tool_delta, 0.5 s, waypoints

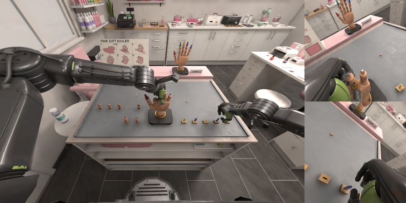R 388 480 339, 0 100 -1, 8 1 100, 8, tips 17 30 106, 18 64 108, 6 43 74, -10 40 66, -21 39 59. L 62 375 378, 30 95 -7, -17 -2 -98, 15, tips 17 -26 107, 18 -67 108, 7 -44 71, -10 -42 61, -21 -40 56. Base. Head -1 46. Camera 542, 0 72 70, 100 0 0

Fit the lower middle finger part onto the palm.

R500500500500500500501t500500500i500500500m500500500r500501499l500500500 L503500487500500500501t500500500i500501500m500500503r500502505l500500502 B500500500 E499500
